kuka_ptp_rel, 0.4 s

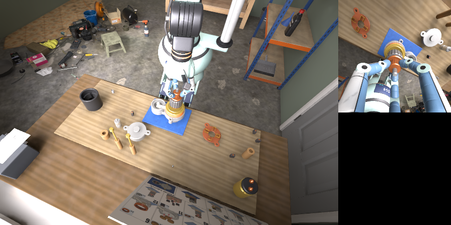R joints -15 8 115 -3 47 106, 390 106 992, 3 1 -100, 1 -100 -1, 22, tips 0 -19 146, 17 10 146, -16 9 146. Torso joints 251. Base. Camera 782 206 1438, -54 -17 -82, -36 93 4

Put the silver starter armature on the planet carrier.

PTP_REL {A1 -0.04, A2 -0.24, A3 -0.08, A4 0.00, A5 0.32, A6 0.03}
GRIP(26.8)
SET_thumb({thumb_x 0.0, thumb_y -8.8, thumb_z 3.3})
SET_index({index_x 10.7, index_y 6.0, index_z 4.5})
SET_middle({middle_x -10.6, middle_y 5.5, middle_z 4.5})
